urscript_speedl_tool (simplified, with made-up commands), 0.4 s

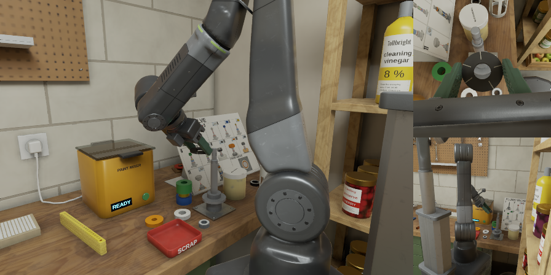R -20 189 714, 47 70 53, 75 0 -66, 56. Base. Camera 417, 0 21 98, 100 0 0

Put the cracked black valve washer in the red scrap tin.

speedl(in_tool([-0.275, 0.023, -0.072, -0.07, 0.00, 0.07]), a=5)
rq_move(145)
set_base([0.000, 0.000, 0.000])
